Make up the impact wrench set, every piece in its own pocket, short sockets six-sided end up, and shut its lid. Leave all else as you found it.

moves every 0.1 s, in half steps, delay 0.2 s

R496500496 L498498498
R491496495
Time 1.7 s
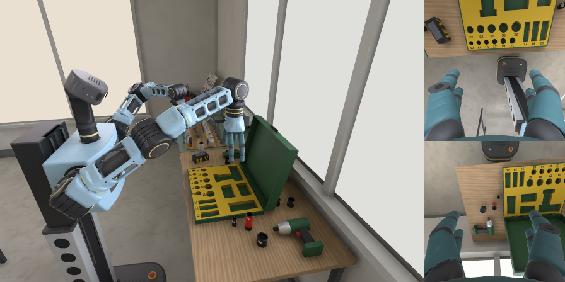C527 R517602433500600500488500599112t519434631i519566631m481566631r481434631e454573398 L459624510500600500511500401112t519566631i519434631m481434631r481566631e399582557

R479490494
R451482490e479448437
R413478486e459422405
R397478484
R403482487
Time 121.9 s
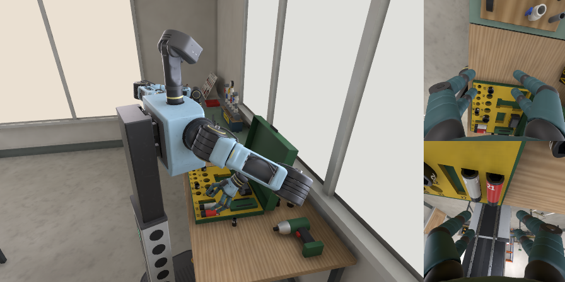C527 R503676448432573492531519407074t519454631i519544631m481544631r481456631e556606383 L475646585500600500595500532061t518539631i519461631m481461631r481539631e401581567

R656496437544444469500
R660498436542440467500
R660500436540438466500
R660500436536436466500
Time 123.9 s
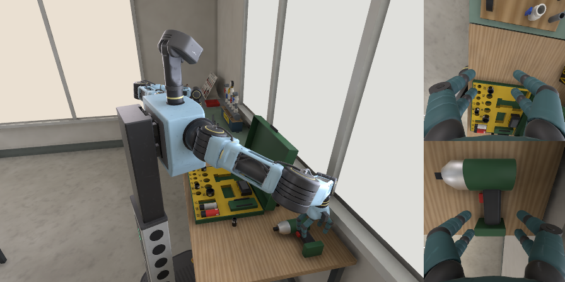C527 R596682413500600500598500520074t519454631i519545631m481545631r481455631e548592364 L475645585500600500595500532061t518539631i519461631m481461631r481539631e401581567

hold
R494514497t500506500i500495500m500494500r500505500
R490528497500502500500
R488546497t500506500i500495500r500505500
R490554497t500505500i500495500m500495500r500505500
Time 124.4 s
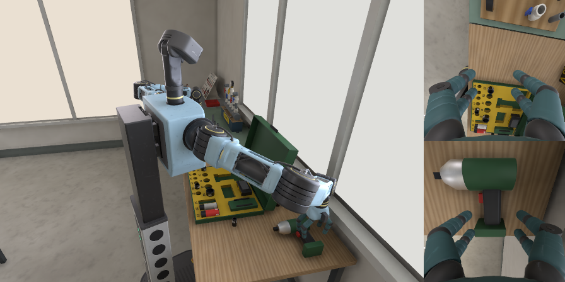C527 R595683413500600500598500520067t519459631i519542631m481541631r481458631e548593364 L475645585500600500595500532061t518539631i519461631m481461631r481539631e401581567

R492556499t500505500i500495500m500495500r500505500
R496552498t500505500i500495500m500495500r500505500
R496538500t500505500i500495500m500495500r500505500
R498526498t500505500i500495500m500495500r500505500e507504511
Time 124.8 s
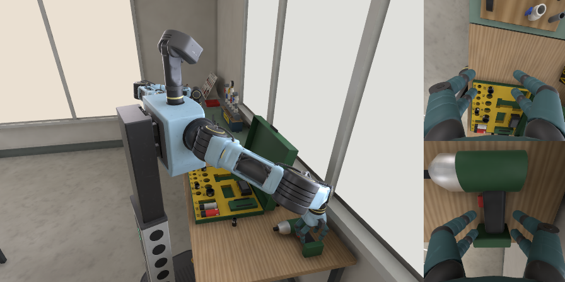C527 R594692413500600500598500519056t519465631i519537631m481536631r481463631e550596366 L475645585500600500595500532061t518539631i519461631m481461631r481539631e401581567

Rt500505500i500495500m500495500r500505500
Rt500499500i500495500m500495500r500505500
Ri500495500m500495500r500505500
Ri500495500m500495500r500505500
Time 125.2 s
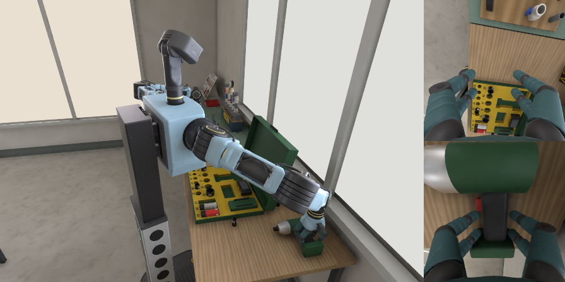C527 R594695413500600500598500519046t519469631i519531631m481530631r481469631e550596367 L475645585500600500595500532061t518539631i519461631m481461631r481539631e401581567

Ri500495500m500495500r500505500
Ri500495500m500501500r500505500
Ri500499500m500501500r500505500
Rt500506499i500492498m500491498r500508498
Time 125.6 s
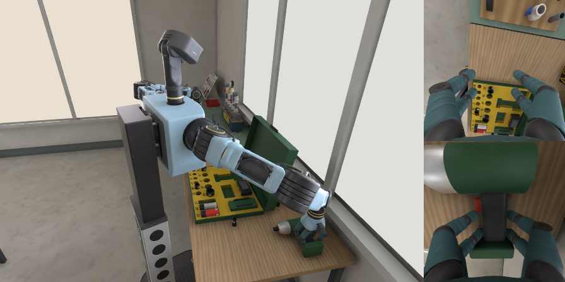C527 R594695413500600500598500519045t519466631i519527631m481528631r481474631e551596367 L475645585500600500595500532061t518539631i519461631m481461631r481539631e401581567

Rt500516497i500477492m500476493r500523492
Rt500524493i500464484m500463484r500535484
Rt500522493i500462482m500463482r500538481
Rt500519494
Ri500464482m500464482
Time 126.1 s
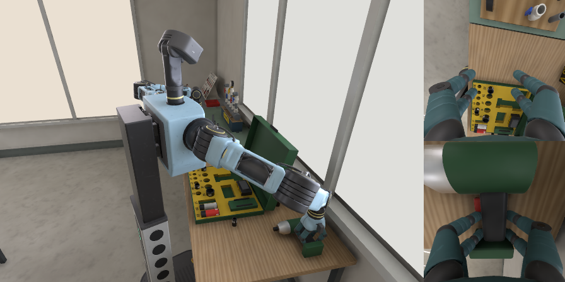C527 R594695413500600500598500519034t519475629i519524631m481524631r481475631e551596367 L475645585500600500595500532061t518539631i519461631m481461631r481539631e401581567

hold
R496496500
R498480500
R500458500
R500422500
R498390502502502498500
R491366505502506498500
